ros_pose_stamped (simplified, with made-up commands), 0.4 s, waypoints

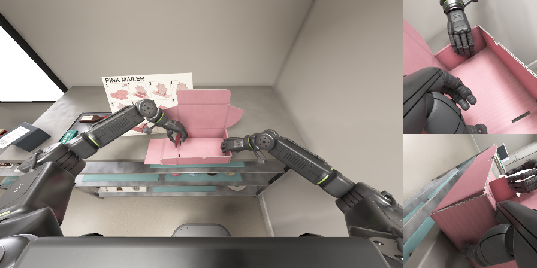R 472 -136 883, 33 8 -94, 1 100 9, 7, tips 12 41 102, 18 60 105, 3 61 105, -11 62 102, -24 64 92. L 491 107 943, -14 -3 -99, -12 99 -1, 28, tips 13 -20 104, 18 -60 105, 4 -61 105, -10 -61 103, -23 -62 92. Base. Head 0 52. Camera 129 0 1451, 62 0 -79, 0 -100 0
right_pose: {position: {x: 0.4720, y: -0.1361, z: 0.8827}, orientation: {x: 0.014, y: 0.984, z: 0.043, w: 0.169}}
right_gripper: {position: 0.0069}
right_thumb: {thumb_x: 0.0119, thumb_y: 0.0412, thumb_z: 0.1019}
right_index: {index_x: 0.0178, index_y: 0.0600, index_z: 0.1049}
right_middle: {middle_x: 0.0034, middle_y: 0.0615, middle_z: 0.1045}
right_ring: {ring_x: -0.0107, ring_y: 0.0623, ring_z: 0.1020}
right_little: {little_x: -0.0235, little_y: 0.0645, little_z: 0.0917}
left_pose: {position: {x: 0.4911, y: 0.1074, z: 0.9431}, orientation: {x: 0.060, y: -0.996, z: 0.010, w: 0.072}}
left_gripper: {position: 0.0284}
left_thumb: {thumb_x: 0.0130, thumb_y: -0.0196, thumb_z: 0.1038}
left_index: {index_x: 0.0176, index_y: -0.0602, index_z: 0.1049}
left_middle: {middle_x: 0.0038, middle_y: -0.0609, middle_z: 0.1050}
left_ring: {ring_x: -0.0103, ring_y: -0.0608, ring_z: 0.1026}
left_little: {little_x: -0.0234, little_y: -0.0624, little_z: 0.0921}
base: {forward: 0.0000, left: 0.0000, turn_left: 0.000}
head: {pan: 0.001, tilt: 0.902}

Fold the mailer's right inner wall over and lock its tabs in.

right_pose: {position: {x: 0.4719, y: -0.1329, z: 0.9000}, orientation: {x: 0.014, y: 0.985, z: 0.042, w: 0.170}}
right_gripper: {position: 0.0154}
right_thumb: {thumb_x: 0.0117, thumb_y: 0.0326, thumb_z: 0.1021}
right_index: {index_x: 0.0175, index_y: 0.0663, index_z: 0.1049}
right_middle: {middle_x: 0.0034, middle_y: 0.0674, middle_z: 0.1045}
right_ring: {ring_x: -0.0107, ring_y: 0.0686, ring_z: 0.1020}
right_little: {little_x: -0.0235, little_y: 0.0715, little_z: 0.0917}
left_pose: {position: {x: 0.4856, y: 0.1143, z: 0.9739}, orientation: {x: 0.155, y: -0.982, z: 0.107, w: 0.017}}
left_gripper: {position: 0.0717}
left_thumb: {thumb_x: 0.0128, thumb_y: 0.0053, thumb_z: 0.1042}
left_index: {index_x: 0.0177, index_y: -0.0827, index_z: 0.1055}
left_middle: {middle_x: 0.0037, middle_y: -0.0835, middle_z: 0.1051}
left_ring: {ring_x: -0.0103, ring_y: -0.0838, ring_z: 0.1024}
left_little: {little_x: -0.0230, little_y: -0.0818, little_z: 0.0893}
base: {forward: -0.0001, left: 0.0000, turn_left: 0.000}
